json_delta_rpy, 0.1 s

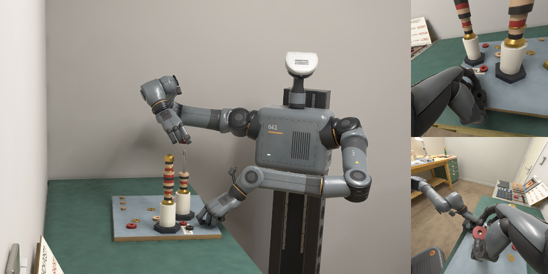R 481 -275 273, -36 32 -88, 77 63 -9, 17, tips 17 23 108, 26 68 109, 6 45 65, -13 42 58. L 532 -145 16, -25 -35 -90, -89 45 7, 16, tips 16 -23 107, 26 -68 109, 6 -44 65, -13 -42 58. Camera 2174 550 648, -90 -40 -18, -41 91 4

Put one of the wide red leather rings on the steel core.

{"right": {"position": {"x": 10.3, "y": 5.1, "z": -1.9}, "rotation": {"roll": 0.1, "pitch": -0.1, "yaw": -2.1}, "grip": 0.02, "thumb": {"thumb_x": 0.0, "thumb_y": 1.0, "thumb_z": -0.5}, "index": {"index_x": -1.0, "index_y": -1.5, "index_z": -0.5}, "middle": {"middle_x": 0.0, "middle_y": 0.0, "middle_z": -1.4}, "ring": {"ring_x": -0.1, "ring_y": 1.1, "ring_z": -0.6}}, "left": {"grip": 0.13}}
